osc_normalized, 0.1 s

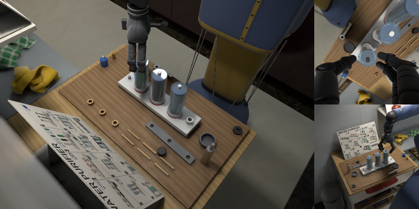R 618 -157 189, 1 1 -100, 86 52 1, 57, tips 0 -40 176, 15 39 178, -15 39 178. Camera 1069 230 760, -48 -32 -82, -60 80 4

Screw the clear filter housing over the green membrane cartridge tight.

[0.004, 0.001, 0.004, 0.001, 0.001, 0.283, 0.25, 0.000, 0.000, 0.000, 0.000, 0.000, 0.000, 0.000, 0.000, 0.000]
